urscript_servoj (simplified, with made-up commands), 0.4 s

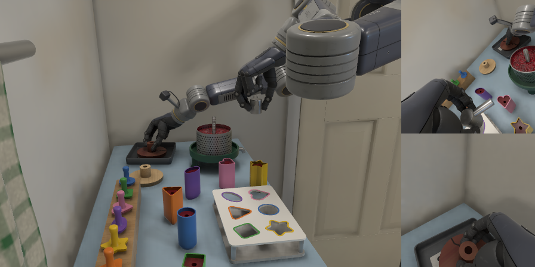R joints 10 52 -51 37 5 -39 93, 752 -158 39, 38 37 -85, 71 -71 1, 24, tips 15 25 124, 24 62 125, 6 66 126, -10 43 56, -22 42 51. L joints 34 80 -82 127 49 -102 85, 402 89 251, 0 0 -100, -100 -3 0, 21, tips 15 -26 124, 24 -62 125, 6 -62 125, -10 -43 56, -22 -42 51. Torso joints 608. Base. Camera 403 869 444, 16 -93 -32, -99 -16 -2
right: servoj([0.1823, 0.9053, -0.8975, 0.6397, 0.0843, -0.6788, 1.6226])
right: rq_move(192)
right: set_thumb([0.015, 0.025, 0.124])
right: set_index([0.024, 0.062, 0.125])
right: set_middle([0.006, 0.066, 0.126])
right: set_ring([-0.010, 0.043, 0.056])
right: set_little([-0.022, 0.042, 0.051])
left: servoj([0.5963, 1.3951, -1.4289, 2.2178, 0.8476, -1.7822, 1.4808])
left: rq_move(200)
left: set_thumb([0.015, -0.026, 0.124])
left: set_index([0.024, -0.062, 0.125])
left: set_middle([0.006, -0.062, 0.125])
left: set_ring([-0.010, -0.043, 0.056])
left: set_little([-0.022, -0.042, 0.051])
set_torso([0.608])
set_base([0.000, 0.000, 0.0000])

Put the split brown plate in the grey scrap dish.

right: servoj([0.1705, 0.9059, -0.8974, 0.6150, 0.0725, -0.6674, 1.6322])
right: rq_move(232)
right: set_thumb([0.015, 0.037, 0.121])
right: set_index([0.023, 0.059, 0.124])
right: set_middle([0.006, 0.056, 0.122])
right: set_ring([-0.011, 0.043, 0.056])
left: servoj([0.5962, 1.3955, -1.4277, 2.2168, 0.8487, -1.7819, 1.4797])
left: rq_move(239)
left: set_thumb([0.017, -0.038, 0.121])
left: set_index([0.023, -0.055, 0.123])
left: set_middle([0.006, -0.057, 0.123])
set_base([0.000, 0.000, -0.0002])
